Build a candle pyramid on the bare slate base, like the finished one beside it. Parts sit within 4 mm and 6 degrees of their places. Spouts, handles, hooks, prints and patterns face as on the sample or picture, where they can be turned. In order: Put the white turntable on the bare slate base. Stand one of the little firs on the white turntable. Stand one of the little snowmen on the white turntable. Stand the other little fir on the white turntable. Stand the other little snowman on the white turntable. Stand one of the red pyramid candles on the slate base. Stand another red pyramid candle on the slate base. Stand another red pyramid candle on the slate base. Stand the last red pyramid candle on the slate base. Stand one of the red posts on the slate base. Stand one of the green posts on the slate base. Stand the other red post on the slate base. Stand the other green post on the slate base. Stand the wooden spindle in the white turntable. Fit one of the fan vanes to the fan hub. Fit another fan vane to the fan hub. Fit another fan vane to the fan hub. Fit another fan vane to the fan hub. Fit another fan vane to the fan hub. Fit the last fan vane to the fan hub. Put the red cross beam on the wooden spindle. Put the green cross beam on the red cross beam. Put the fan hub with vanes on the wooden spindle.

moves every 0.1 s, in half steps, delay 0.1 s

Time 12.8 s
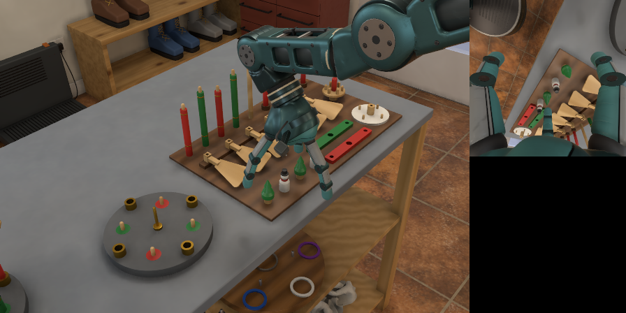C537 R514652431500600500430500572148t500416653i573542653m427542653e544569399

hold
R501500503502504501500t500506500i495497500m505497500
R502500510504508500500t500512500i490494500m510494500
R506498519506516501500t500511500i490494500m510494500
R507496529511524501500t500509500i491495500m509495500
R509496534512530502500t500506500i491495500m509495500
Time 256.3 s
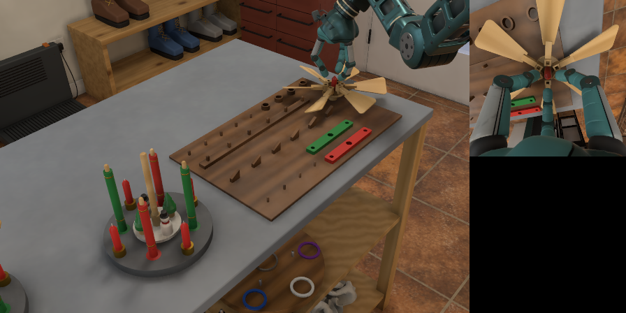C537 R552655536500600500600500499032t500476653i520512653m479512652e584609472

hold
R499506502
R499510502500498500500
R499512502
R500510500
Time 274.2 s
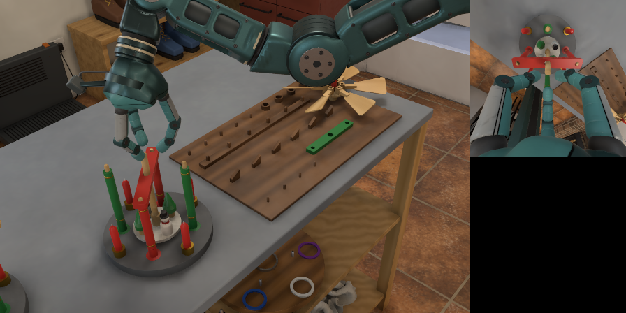C537 R453623418500600500549500587029t500477653i520511653m481511653e523588427

R511496508500504500500t500497500i502501500m498501500
R525492518500510500500
R548500534500520500500m498501500
R564512550500528500500
R577520559498534499500
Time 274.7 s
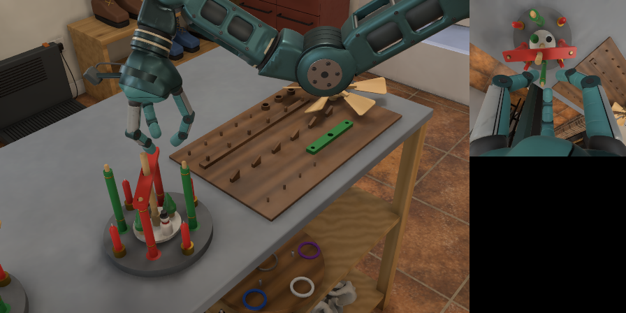C537 R458623422500600501556500583033t500475653i521512653m479512653e527594428

R581524561498536499500
R580528558500536500500
R577528556501536498500
R573528554501536498500
R571528553501536498500
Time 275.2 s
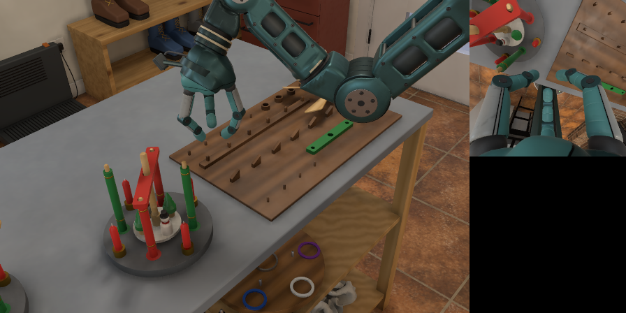C537 R479629437499600500580501561033t500475653i522512653m478512653e545611433

R570526555501536498500
R570526552501536498500
R566526551501536498500
R565526548500536500500
R563526547500536500500
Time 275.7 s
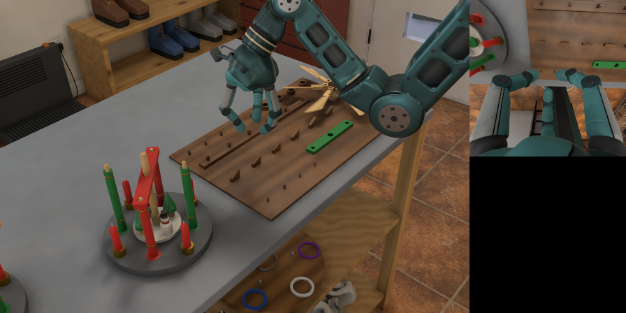C537 R498636451500600500595500530033t500475653i522512653m478512653e562620435

R562526546501536498500
R560526545501536498500
R560524545501536498500
R558524544501536498500
R556524543500536500500
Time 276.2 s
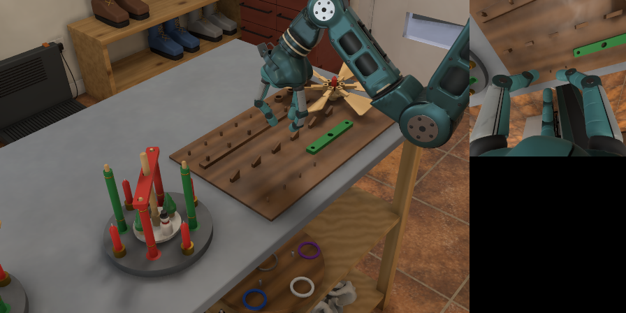C537 R517644465500600499600500493033t500475653i522512653m478512653e576625433

R555522541502536501500
R555522541503536499500
R553522541501536498500
R553524541501536498500
R554524540501536498500
